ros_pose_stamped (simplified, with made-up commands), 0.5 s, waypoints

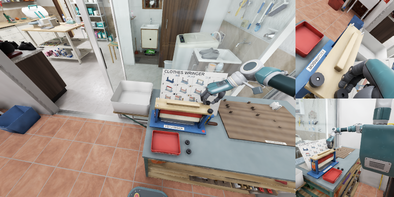R 566 -277 203, -1 0 -100, -1 100 0, 28, tips 15 25 125, 24 69 126, 6 68 126, -10 40 63, -21 39 57. Base. Camera 134 6 634, 69 10 -72, 14 -99 0
pose: {position: {x: 0.5662, y: -0.2767, z: 0.2030}, orientation: {x: 0.003, y: -1.000, z: 0.000, w: 0.004}}
gripper: {position: 0.0285}
thumb: {thumb_x: 0.0148, thumb_y: 0.0251, thumb_z: 0.1247}
index: {index_x: 0.0236, index_y: 0.0687, index_z: 0.1255}
middle: {middle_x: 0.0058, middle_y: 0.0684, middle_z: 0.1256}
ring: {ring_x: -0.0101, ring_y: 0.0400, ring_z: 0.0625}
little: {little_x: -0.0211, little_y: 0.0387, little_z: 0.0570}
base: {forward: 0.0000, left: 0.0000, turn_left: 0.000}

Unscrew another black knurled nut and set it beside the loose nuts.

pose: {position: {x: 0.5657, y: -0.2770, z: 0.2041}, orientation: {x: -0.441, y: -0.898, z: -0.002, w: 0.001}}
gripper: {position: 0.0281}
thumb: {thumb_x: 0.0147, thumb_y: 0.0248, thumb_z: 0.1247}
index: {index_x: 0.0234, index_y: 0.0691, index_z: 0.1255}
middle: {middle_x: 0.0058, middle_y: 0.0683, middle_z: 0.1257}
ring: {ring_x: -0.0100, ring_y: 0.0399, ring_z: 0.0658}
little: {little_x: -0.0214, little_y: 0.0388, little_z: 0.0592}
base: {forward: 0.0000, left: -0.0001, turn_left: 0.000}
